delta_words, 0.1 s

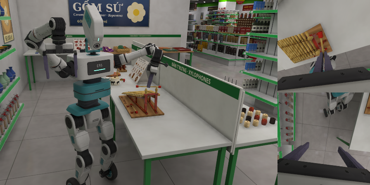R -394 292 1139, 0 100 0, 97 0 26, 128. L 85 480 1618, -20 97 17, -2 17 -99, 6. Base. Camera 739, 1 31 95, 100 -2 0

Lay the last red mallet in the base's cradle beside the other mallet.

R right 0 L left 41 up 12 away 24 tipaway 1 cw 19 close 6 B500500500
